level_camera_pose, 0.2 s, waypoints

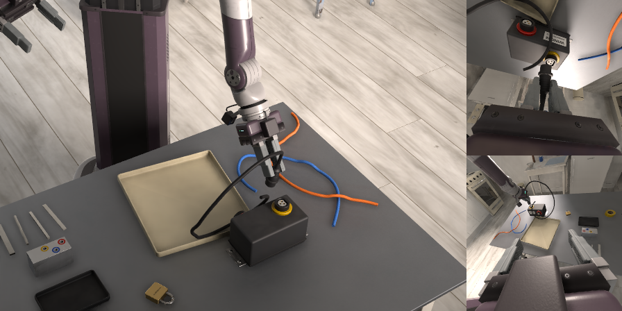R -385 960 1481, 75 44 -50, -58 6 -81, 94. L 137 1162 1280, 34 81 -48, 78 4 62, 21. Camera 1352, 3 66 75, 100 -4 0
R404740620575544450442506419094 L534791570534581452578504562021

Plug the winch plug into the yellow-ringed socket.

L539793567541573445581499558000
